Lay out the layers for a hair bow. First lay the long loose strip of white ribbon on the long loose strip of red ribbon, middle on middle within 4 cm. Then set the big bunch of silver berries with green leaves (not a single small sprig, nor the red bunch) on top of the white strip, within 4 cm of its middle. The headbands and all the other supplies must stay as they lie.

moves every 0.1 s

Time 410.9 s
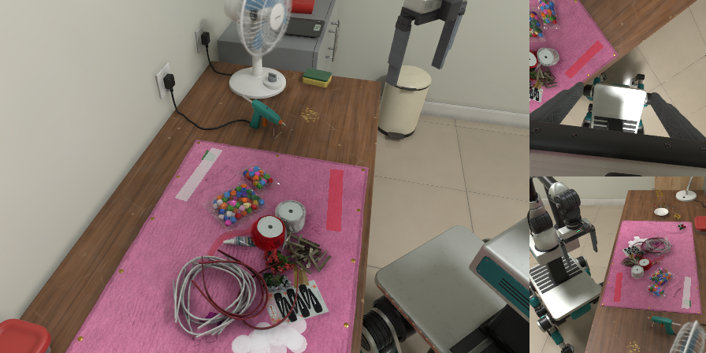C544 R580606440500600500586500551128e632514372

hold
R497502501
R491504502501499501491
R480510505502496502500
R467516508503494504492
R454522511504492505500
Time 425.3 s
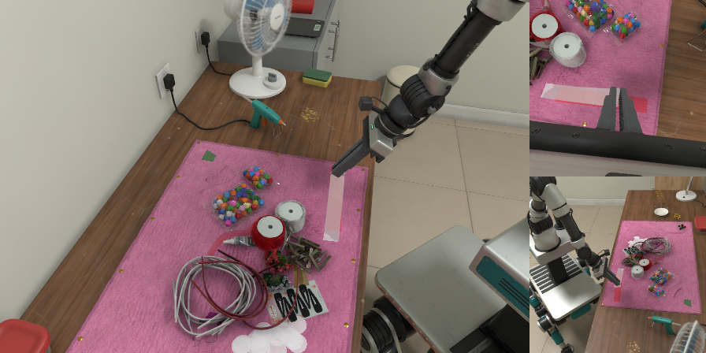C544 R544672432448585508517501599007e609529402

R505535528
R504529522e487524524
R503524516
R502518510
R501513506e489510504
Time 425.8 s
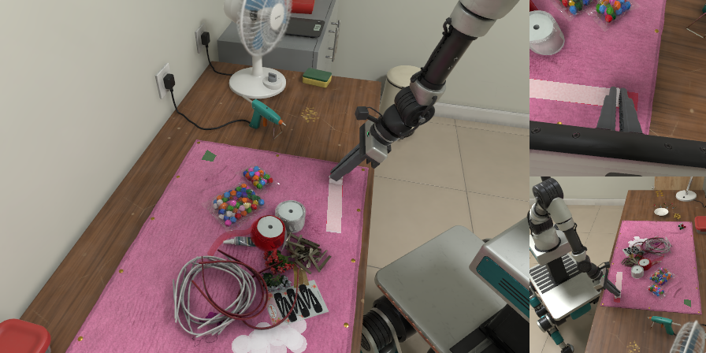C544 R545682439448585509517500598007e603539412

hold
hold
hold
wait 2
R501501503
R501501505500501500506
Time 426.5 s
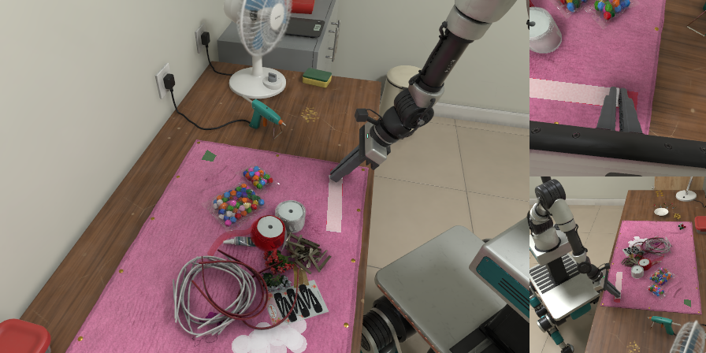C544 R545684440448585509517500598007e601540412

R501501508
R502501508500501500511
R502501509
R502501508500501500511
R501501507
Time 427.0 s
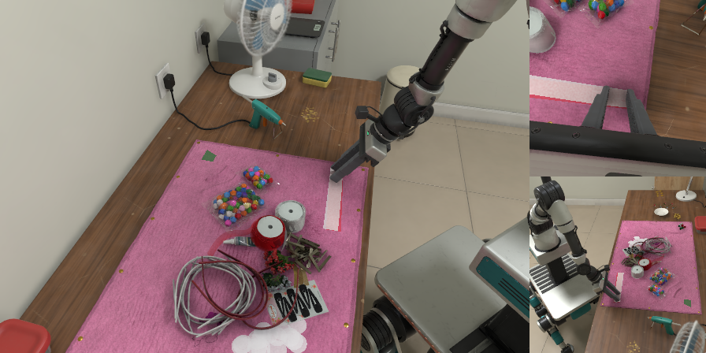C544 R546684443448585510519500598035e602541413

hold
hold
hold
hold
R500495500
R500488499
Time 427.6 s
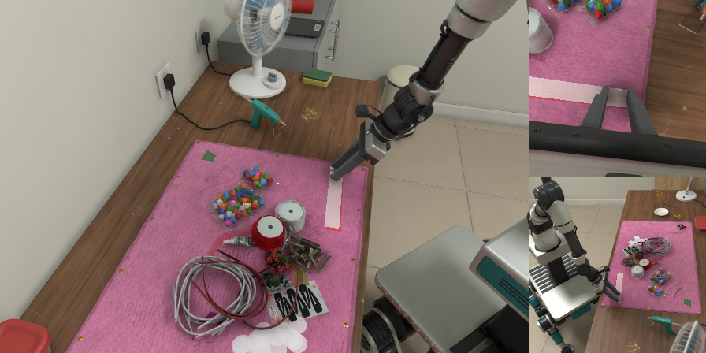C544 R546683444448585510519500598035e603541413

R497476495
R494466488
R487459477
R483458467
R480466458501498497500e512475468
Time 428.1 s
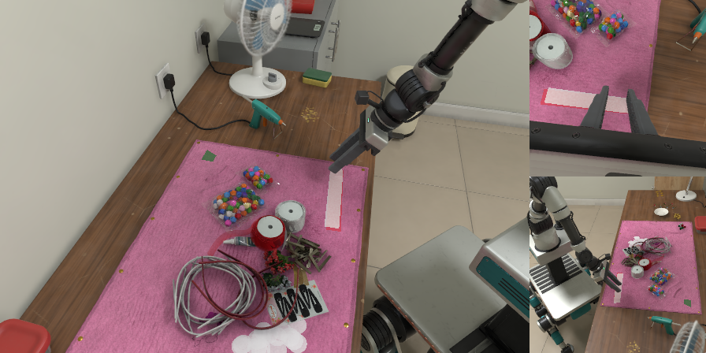C544 R542669437448585510519500598035e608531404

R479477454501497493500e508482474
R480487455501496491500e498488475
R480493459501496491500
R482497462502497492500
R482499463502497492500e467497449
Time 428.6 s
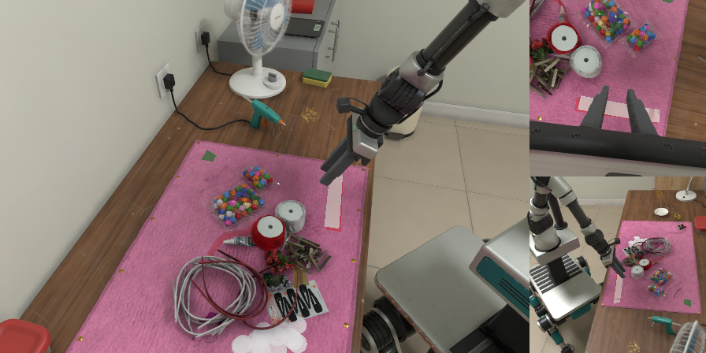C544 R535664421457590509514496599035e606525391

R483500462502497491500e468499445
R482499461501497491500e470502444
R481500457501497490500e472504442
R478499451502496489500e473508438
R476500446503495487500e474512434
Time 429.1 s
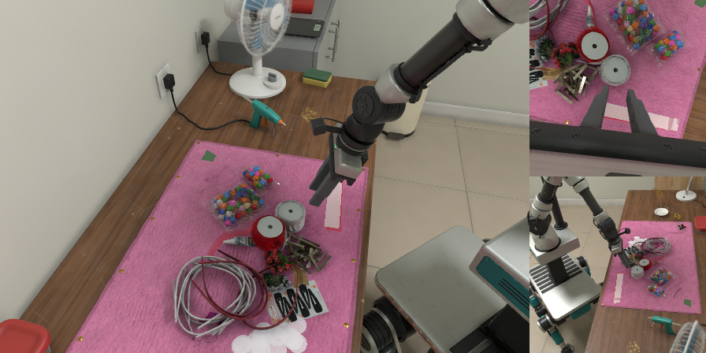C544 R526664401470595509507493599035e593526368

R474499442503495486500
R474499441503495486500
R473499440503495487500
R473499440503495487500
R473501441503495486500
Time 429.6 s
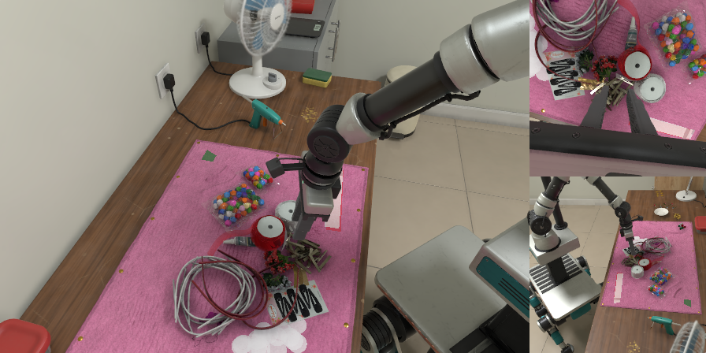C544 R515663377488599512498488599035e584534344

R475506444503495487500
R479515451502496490500e478533468
R482524461501497494500
R486532471500499497500
R490535480
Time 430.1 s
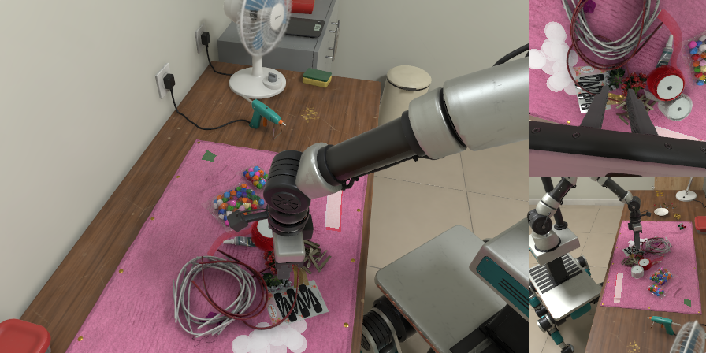C544 R507671360499599514492486599035e576547331

R493530486
R496522491
hold
hold
hold
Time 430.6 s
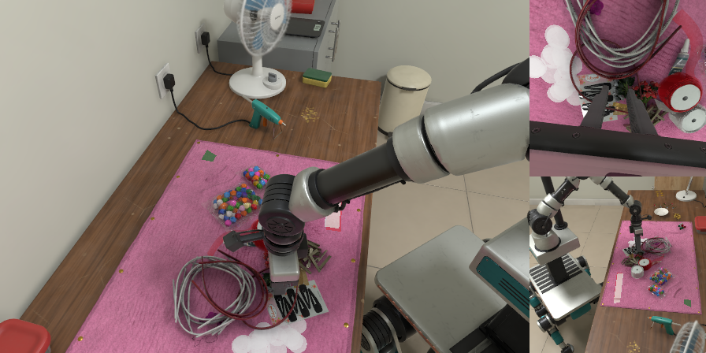C544 R505678357499599514493486599035e572552329

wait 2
R499502501500502500500
R498504501500505500500
R498506501500506500500
R499507501
R500507500
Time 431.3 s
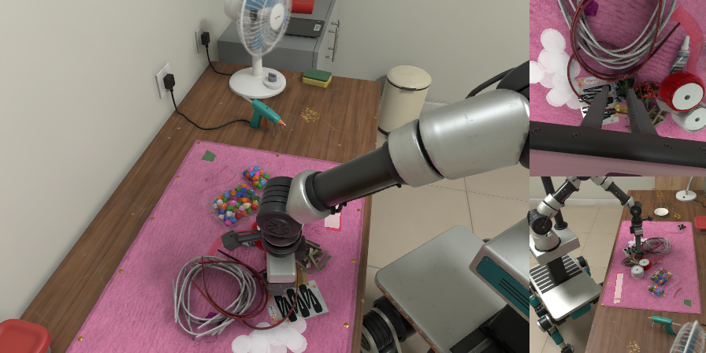C544 R505680357500599514498486599035e571554329

R500507500
R500507500
R500507500
R500507500
R500507500
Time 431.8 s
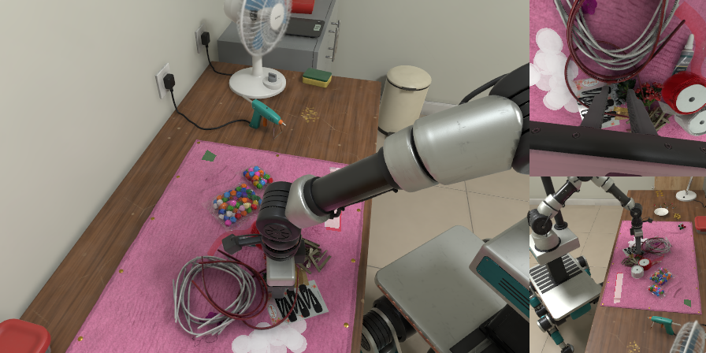C544 R505683357500599514498486599035e570556329

R500507500
R500507500
hold
R500500500
hold
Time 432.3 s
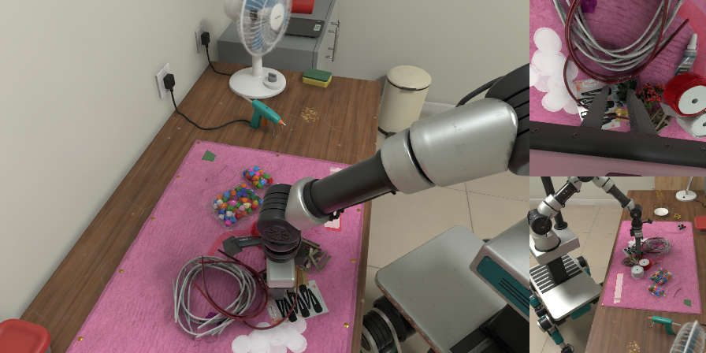C544 R505684357500599513498487599034e569556329

hold
hold
hold
hold
R500500500500500500493
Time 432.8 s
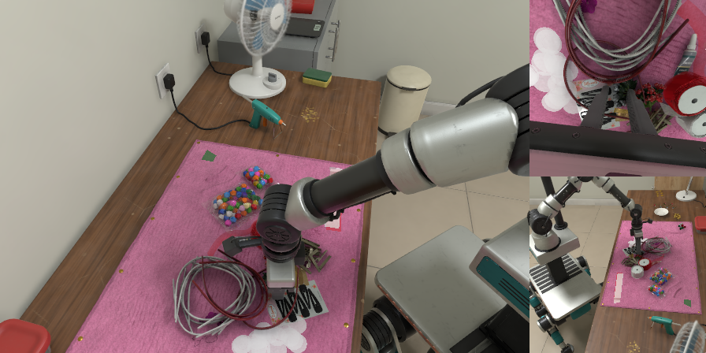C544 R505684357500599514498486599035e569556329

hold
R500500500500500500493
hold
R499500500500500500493
hold
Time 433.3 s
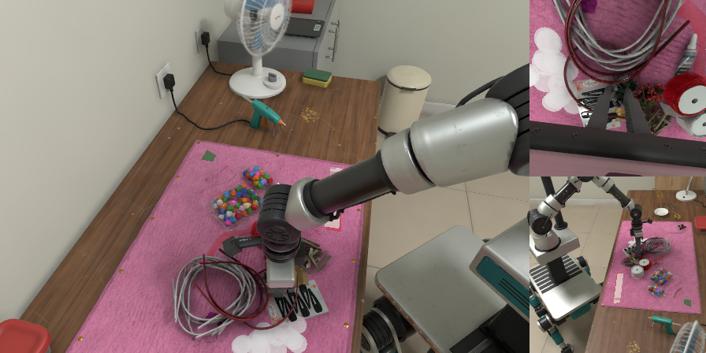C544 R505684357500599514498486599024e569556329

R499499500500500496500
R500497500500500488500
R500495500501500481500
R500494501501500477500
R500494501501500476500
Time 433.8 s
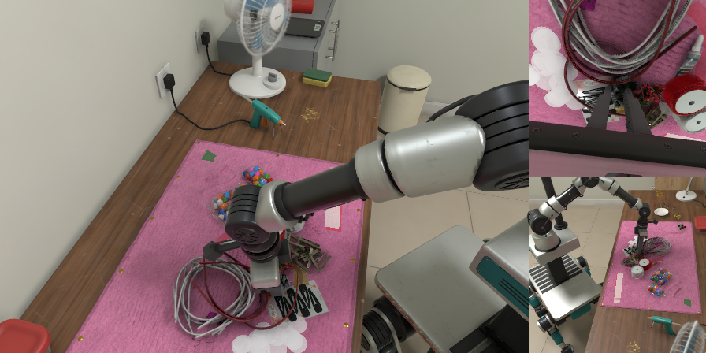C544 R505683357516598514496486599024e564564331

R499495501500500476500
R501496500500500477500
R504496500500500480500
R507497499500500486500
R509498498500500492500
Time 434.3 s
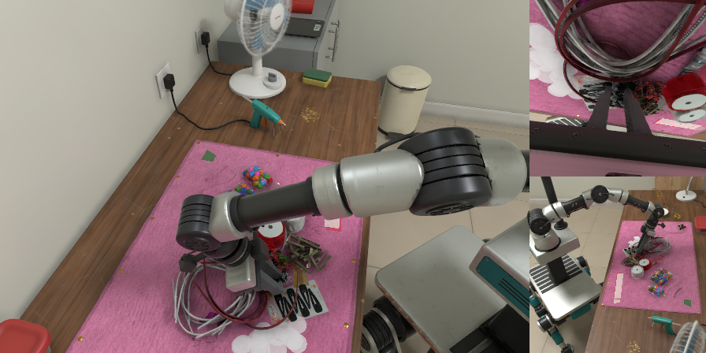C544 R505681357544588515492487599024e555584339

R510497499500500497500
R510495499500500501500
R509488500500500506500
R509479502500500512500
R508476503500500513500
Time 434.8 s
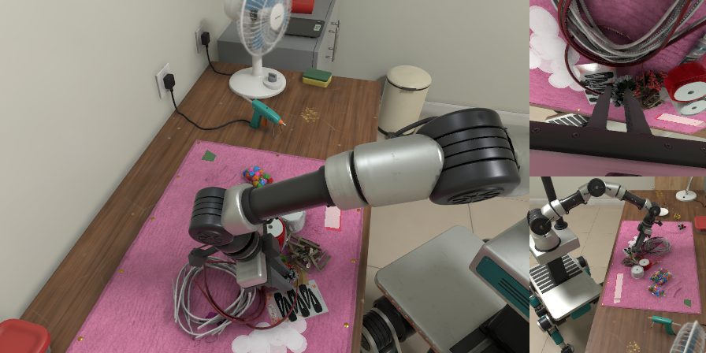C544 R509676357540590515492487599024e558576336

hold
R503492501500500504500
hold
hold
hold
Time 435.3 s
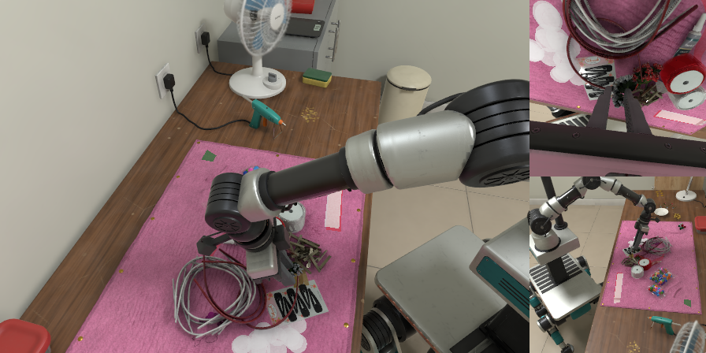C544 R511673358535593515493487599024e562566334

R503497504e502497498
R507492511e504491500
R513483523e508481504
R520478535500500501500e512472509
R526479546500500504500
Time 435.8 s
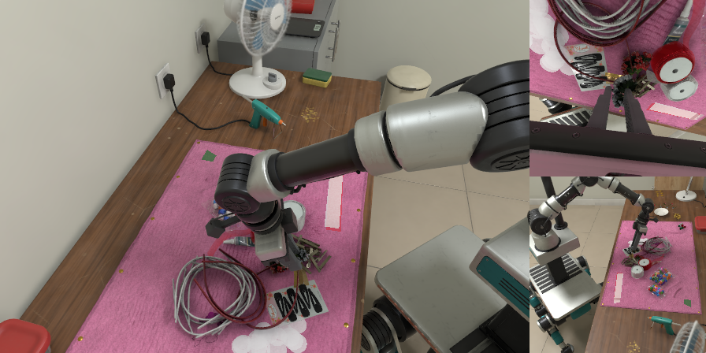C544 R515668365534593514493487599024e565561335

R530486554500500507500
R532494559500500510500
R533500561500500511500
R533503562500500512500
R533504562500500513500e520471527
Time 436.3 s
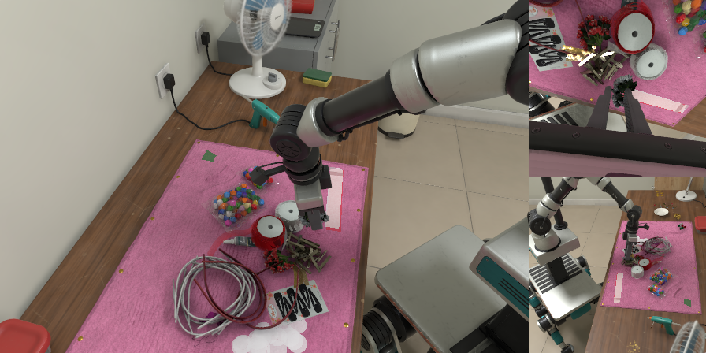C544 R527666387522597514495487599024e573545344

R533505562500500513500
R533505561501500513500
R531508559501500513500
R529512554501500512500
R524522545500500508500
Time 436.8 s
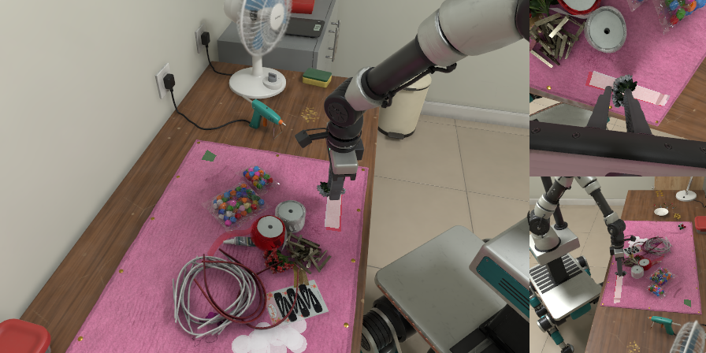C544 R541670414502599514497486599024e581535359

R519529535
R514533524
R509532516
R505525509
R502519504
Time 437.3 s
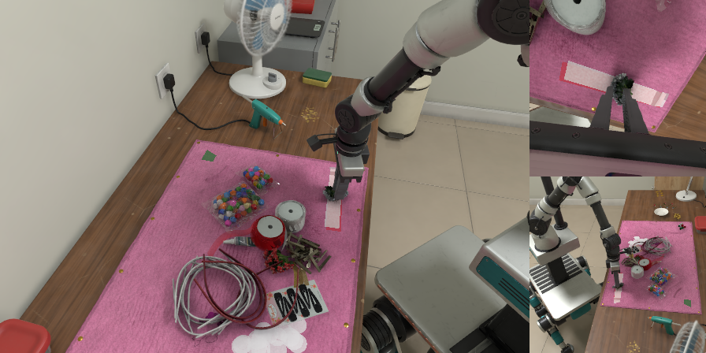C544 R546681422500599514498486599018e577540371

R501511501500500501493
hold
R500506502501501500495
hold
R500506502501500499497
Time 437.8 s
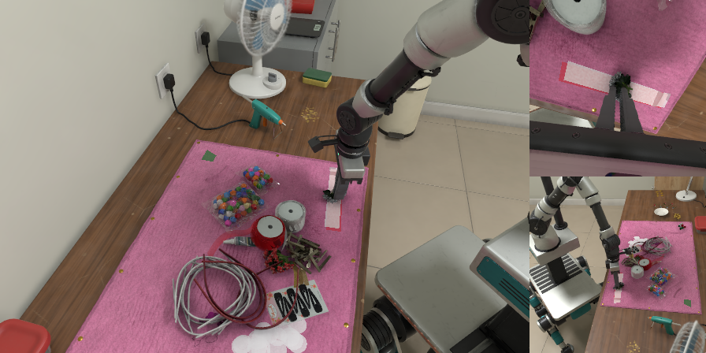C544 R546682422499599514498486599008e577540372

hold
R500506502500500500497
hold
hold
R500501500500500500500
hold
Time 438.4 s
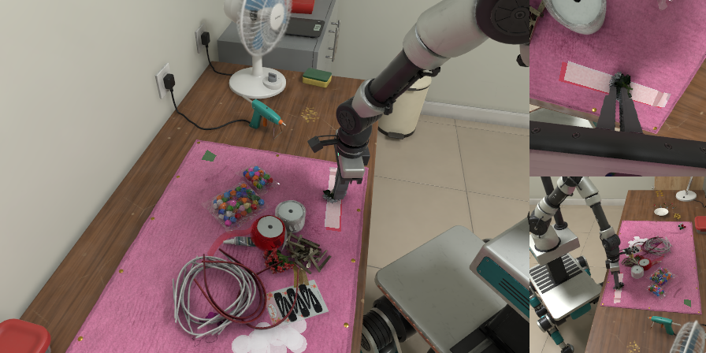C544 R546682422500599513498487599008e577540372

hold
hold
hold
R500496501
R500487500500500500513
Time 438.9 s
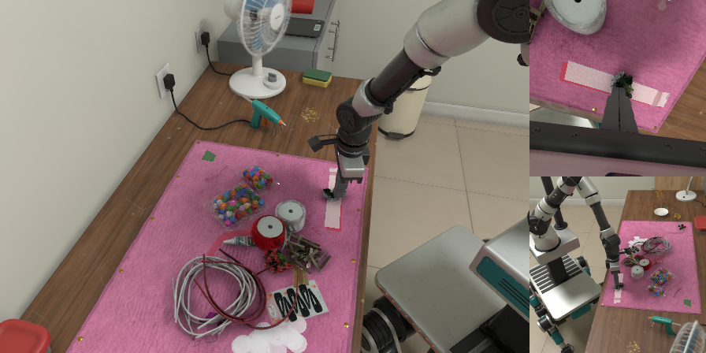C544 R546682422500599513498487599000e577540372

R501472499
R502457497500500500532
R504444497
R506436496500500500517
R507435496
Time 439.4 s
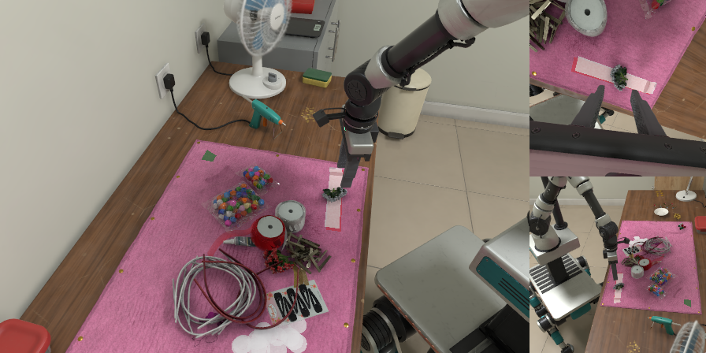C544 R547662421499599513498486599050e588530366

R506439496500500500506e539474484
R505452497
R503466498
R502481499
hold
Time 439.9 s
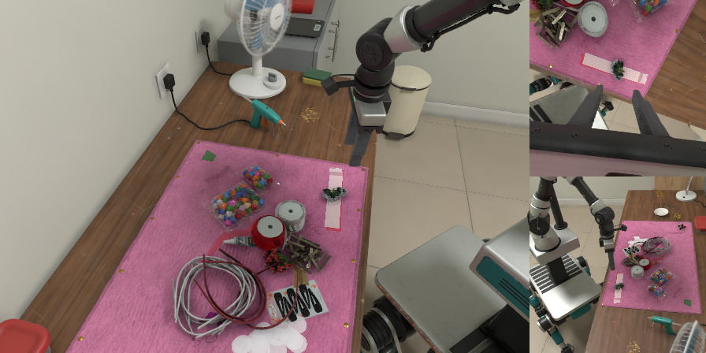C544 R549645420499599513498487599056e600522362

hold
hold
hold
hold
hold
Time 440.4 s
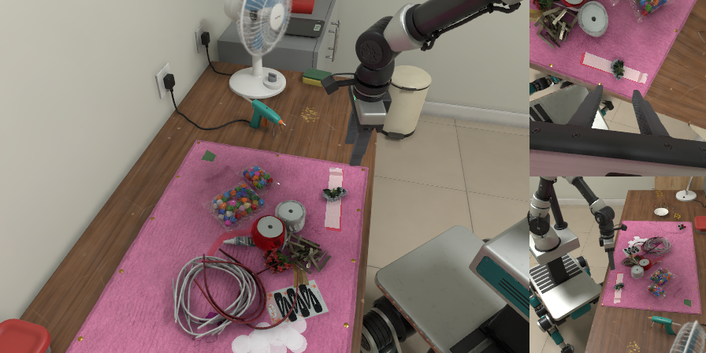C544 R549645420499599513498487599056e601522362

hold
hold
hold
hold
hold
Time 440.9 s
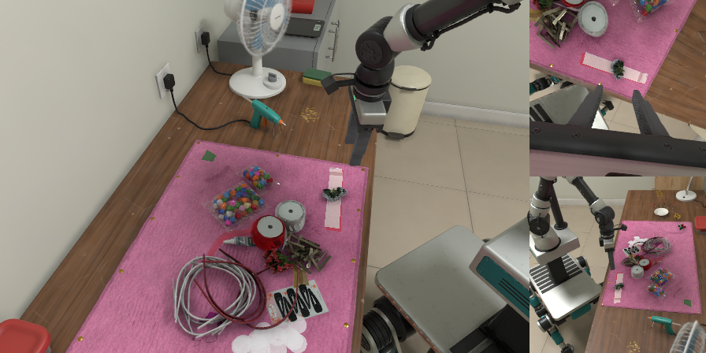C544 R549645420499599513498487599056e601522362

done
